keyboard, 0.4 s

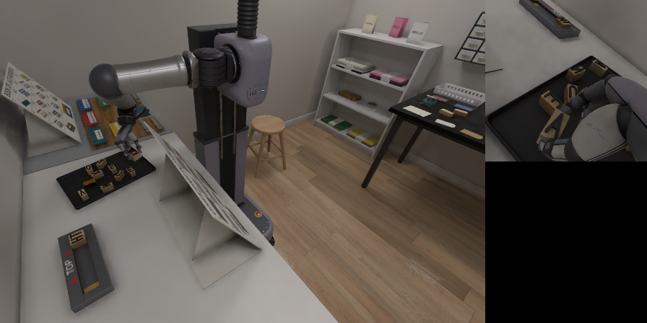R -397 557 713, 41 89 -21, -46 0 -89, 19, tips 13 17 104, 12 60 105, 5 37 54, -8 34 49. Base. Camera 1416, 3 63 78, 100 -4 0

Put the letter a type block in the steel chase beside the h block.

> a19 r6 s86 i2 e4 l1 x14 middle 0 1 -1 ring 0 1 -1
